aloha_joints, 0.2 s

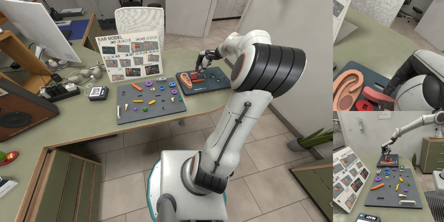R joints 18 22 90 25 52 -63, 714 -79 82, -3 18 -98, 98 22 1, 1, tips 22 51 176, 23 83 177, 10 64 90, -15 61 79, -31 60 72. Torso joints 297. Camera 13 156 602, 56 0 -83, 0 -100 0
[0.317, 0.379, 1.578, 0.437, 0.907, -1.106, 0.01, 0.022, 0.051, 0.176, 0.023, 0.083, 0.177, 0.010, 0.064, 0.090, -0.015, 0.061, 0.079, -0.031, 0.060, 0.072, 0.297]

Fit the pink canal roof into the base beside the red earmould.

[0.318, 0.377, 1.596, 0.457, 0.889, -1.098, 0.00, 0.023, 0.063, 0.172, 0.024, 0.071, 0.174, 0.009, 0.063, 0.090, -0.015, 0.061, 0.079, -0.031, 0.060, 0.072, 0.297]
